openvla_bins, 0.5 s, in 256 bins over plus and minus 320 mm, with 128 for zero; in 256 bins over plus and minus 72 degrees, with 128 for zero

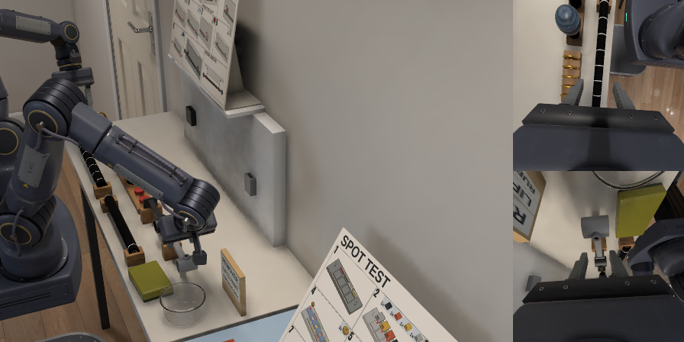R -165 149 1541, -24 40 88, -92 20 -34, 40. L -511 -170 2046, 18 98 8, -92 19 -34, 55. Base. Camera 954, -2 -88 -47

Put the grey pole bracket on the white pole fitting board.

127 130 133 128 128 128 93 128 128 128 128 128 128 128 128 128 128
